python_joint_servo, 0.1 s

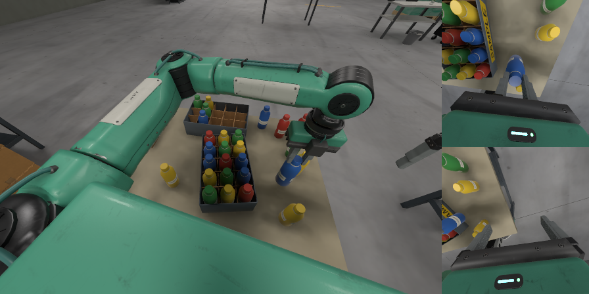R joints 137 75 -118 122 -71 98 -134, 432 -385 297, 0 0 -100, 0 -100 0, 110. L joints 94 3 -81 105 96 -97 110, 416 -112 236, 0 0 -100, 14 -99 0, 28. Torso joints 583. Base. Head 18 51. Camera 126 20 588, 59 20 -78, 31 -95 0
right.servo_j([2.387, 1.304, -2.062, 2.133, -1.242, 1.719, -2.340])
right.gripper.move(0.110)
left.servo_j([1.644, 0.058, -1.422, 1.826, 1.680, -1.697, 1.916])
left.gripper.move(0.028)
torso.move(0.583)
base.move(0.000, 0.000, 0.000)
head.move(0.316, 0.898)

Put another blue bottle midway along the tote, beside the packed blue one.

right.servo_j([2.387, 1.303, -2.062, 2.133, -1.241, 1.719, -2.340])
left.servo_j([1.688, 0.141, -1.368, 1.827, 1.737, -1.741, 1.848])
left.gripper.move(0.001)
head.move(0.313, 0.898)
